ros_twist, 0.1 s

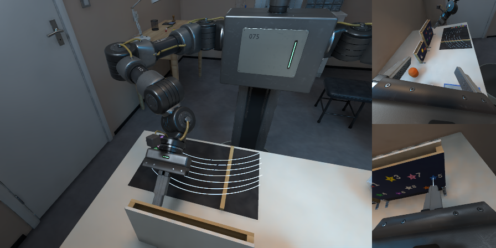R 707 -206 88, 82 3 -57, 3 -100 0, 0. L 541 363 231, 31 -86 -41, -90 -12 -43, 110. Base. Camera 921 -41 529, -73 -28 -62, -33 94 -4

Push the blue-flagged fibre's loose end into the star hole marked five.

right_twist: {linear: {x: 0.024, y: -0.005, z: 0.000}, angular: {x: 0.00, y: -0.17, z: 0.00}}
right_gripper: {position: 0.000}
left_twist: {linear: {x: 0.000, y: 0.000, z: 0.000}, angular: {x: 0.00, y: 0.00, z: 0.00}}
left_gripper: {position: 0.110}
cmd_vel: {linear: {x: 0.000, y: 0.000}, angular: {z: 0.00}}
